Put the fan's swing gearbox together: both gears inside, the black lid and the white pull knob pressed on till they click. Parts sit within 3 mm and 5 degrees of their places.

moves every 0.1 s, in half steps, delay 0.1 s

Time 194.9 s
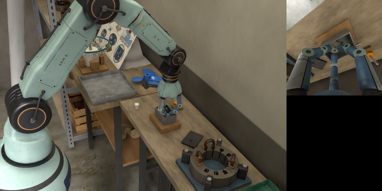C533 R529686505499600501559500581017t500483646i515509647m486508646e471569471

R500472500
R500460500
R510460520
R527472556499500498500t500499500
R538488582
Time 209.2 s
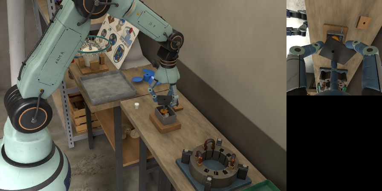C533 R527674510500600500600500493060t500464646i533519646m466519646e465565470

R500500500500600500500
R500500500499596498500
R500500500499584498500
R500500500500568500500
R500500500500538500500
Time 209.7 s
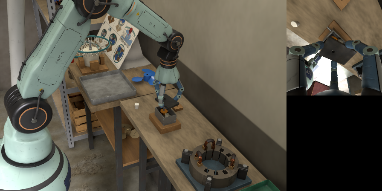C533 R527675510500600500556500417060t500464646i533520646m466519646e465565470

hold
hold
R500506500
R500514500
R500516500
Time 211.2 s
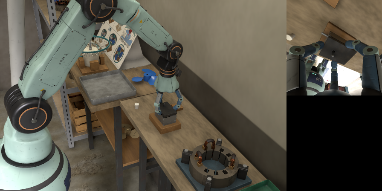C533 R527684510500600500542500409060t500464646i534519646m466520646e469569473

hold
Ri488496497
hold
Rt500509498i485495496m515494496
R500504500t500515496i477490493m523490493
R500508500t500518494i474488490m526487490
R499510498i474488490m527487490
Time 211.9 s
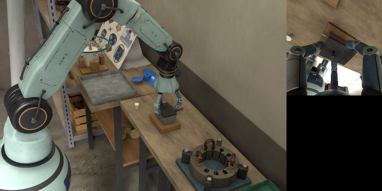C533 R527685510500600500542500409058t500465646i533519646m467519646e469569473

R499512498
R501514497
R501516497m527488490
R501516497
hold
R499516498t500518494i476486491m524487491
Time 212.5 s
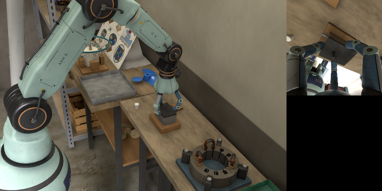C533 R527686510500600500542500409057t500465645i533518645m467518645e470569473

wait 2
R501508497t500515496i480489494m520489494
R501502497t500512497i483491495m517491495
R500498500t500511497i485492496m515493496
R500494500t500510498i486493497m514494497
Rt500509498i487494497m513494497
Ri488494497m512494497
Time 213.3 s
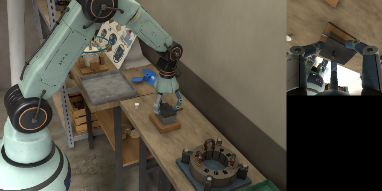C533 R527685510500600500542500409059t500464646i533518646m466518646e469569473

Rt500508498
Ri489494497m511495497
Rt500506498i492496498m509496498
Rt500502500i497499500m503499500
R500498500t500499500i501501500m499500500
Rt500497500i503501500m497501500
R500494500t500496500i503502500m497502500
R500484500
R500472500t500497500m500501500
R500456500m500501500
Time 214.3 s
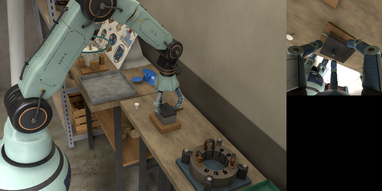C533 R527682510500600500542500409068t500459647i537520647m462520647e468568472

R496448504t500498500
R471472523i500501500
R446504544
R435524554
R435532554
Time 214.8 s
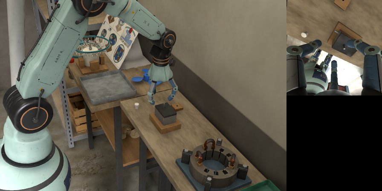C533 R519676517500600500542500409069t500457646i537521647m463521647e463564472

R437536553
R441536552500502500500
R447536546
R454536538
R465530528
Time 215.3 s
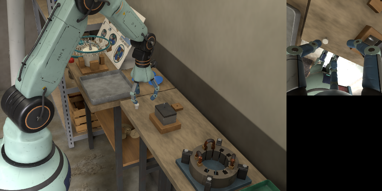C533 R503686531500600499541499409069t500457646i537521647m463521647e460566480

R478524518
R489514510
hold
hold
hold
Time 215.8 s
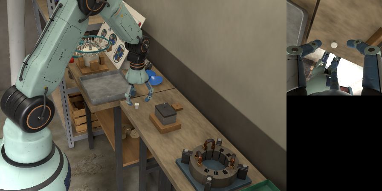C533 R498690534500600500541499409069t500457646i537521647m463521647e460568484

R500514500t500512500i490494500m510494500
R501526502503500501500
R503528501t500512500i490494500m511494500
R502524499t500504500i496498500m504498500
R500520500t500504499i495497498m505497498
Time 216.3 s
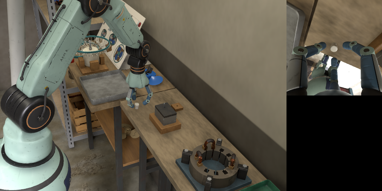C533 R499695535500600501541501409045t500470647i527515647m473515647e462570486

R498516501t500505500i496498500m504498500
Ri496498500
R500502500m503499501
Rt500503499i497498499m504498499
Rt500501500i501500500m501500500
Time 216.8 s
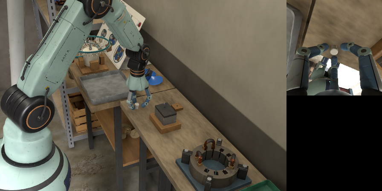C533 R499698535500600501541501409034t500476647i522513646m478513647e463571487

Rt500504500i497498500m504498500
Ri497498501
Rt500504500m504498500
Rt500504500i496498500m504497500
Rt500504500i495497500m504497500
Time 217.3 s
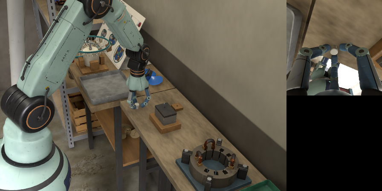C533 R499698535500600501541501409025t500481646i519511647m483510646e463571487

Rt500504500m504497500
Rt500504500i495497500m504498500
Rt500502500i497499500m502499500
Rt500502499i495497498m504498498
Rt500506497i491495495m509495495
Rt500508495i488493493m512493493
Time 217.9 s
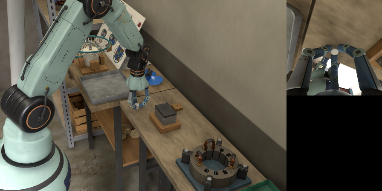C533 R499698535500600501541501409016t500484647i515508647m486508647e463571487

R500494500t500508496m511494494
R500484500i490494494
R500476500
R500474500
R500474500
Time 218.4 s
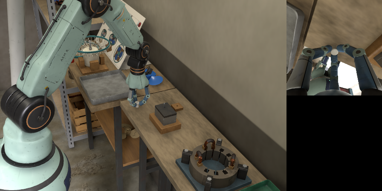C533 R499695535500600501541501409014t500485646i514508646m487507646e462570486

R500478500
R500488500
hold
hold
R511480490
